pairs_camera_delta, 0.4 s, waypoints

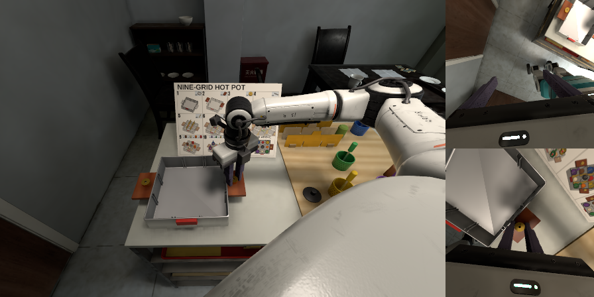R 37 102 599, 0 71 70, 81 -41 41, 27. L -396 107 3, 0 71 70, 82 -40 40, 128. Base. Head -34 45. Camera 574, 0 -71 -70

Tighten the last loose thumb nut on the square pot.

R: position x=-1 y=-1 z=+0 rotation rx=+0.6 ry=+27.1 rz=+26.8 grip=-14 | L: position x=+0 y=+0 z=+0 | head pan=+0.1 tilt=+0.0
